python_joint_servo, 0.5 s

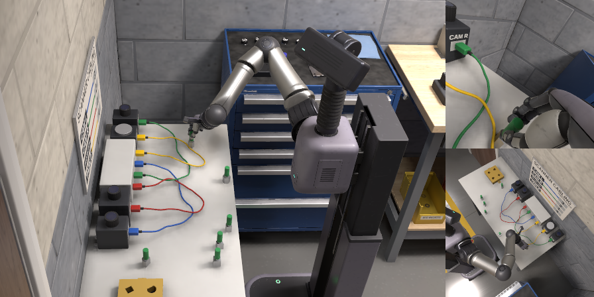R joints 145 59 20 129 63 84 -19, 434 -308 55, 35 0 -94, 0 -100 0, 9, tips 13 27 104, 20 48 105, 4 49 105, -8 35 47. Torso joints 725. Base. Camera 485 1264 1311, -8 -76 -64, -100 6 5
arm.servo_j([2.530, 1.028, 0.353, 2.259, 1.091, 1.459, -0.337])
arm.gripper.move(0.009)
arm.move_thumb(0.013, 0.027, 0.104)
arm.move_index(0.020, 0.048, 0.105)
arm.move_middle(0.004, 0.049, 0.105)
arm.move_ring(-0.008, 0.035, 0.047)
torso.move(0.725)
base.move(0.000, 0.000, 0.000)

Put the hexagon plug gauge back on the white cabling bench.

arm.servo_j([2.697, 1.162, 0.221, 2.301, 1.032, 1.497, -0.438])
arm.gripper.move(0.000)
arm.move_thumb(0.013, 0.039, 0.100)
arm.move_index(0.019, 0.043, 0.103)
arm.move_middle(0.004, 0.042, 0.102)
arm.move_ring(-0.008, 0.036, 0.046)
base.move(0.000, 0.000, 0.001)
